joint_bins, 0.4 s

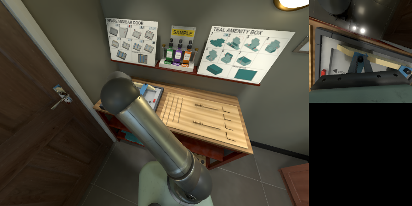R joints -58 42 -39 94 31 55 6, 515 283 98, 0 0 -100, -3 100 0, 17. Torso joints 469. Base. Camera 10 145 697, 65 -4 -75, -6 -100 0

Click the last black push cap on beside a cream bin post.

130 132 131 129 130 123 126 0 128 128 128 128
